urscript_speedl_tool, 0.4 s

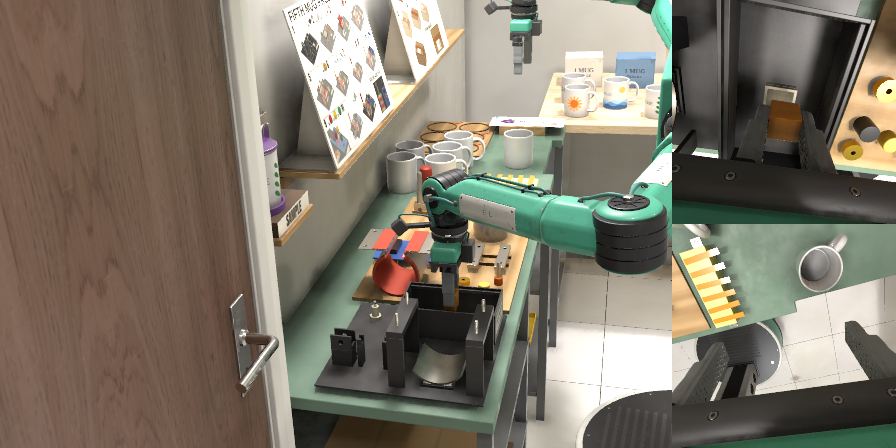R 452 542 2247, 0 100 0, 39 0 92, 110. L 162 774 1435, 1 100 0, 32 0 95, 27. Base. Camera 849, -3 39 92, 100 7 0

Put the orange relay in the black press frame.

speedl(in_tool([0.000, 0.000, 0.000, 0.00, 0.00, 0.00]), a=5) # right
rq_move(0) # right
speedl(in_tool([0.000, -0.008, 0.029, -0.01, 0.01, -0.01]), a=5) # left
rq_move(255) # left
set_base([0.000, 0.000, 0.000])
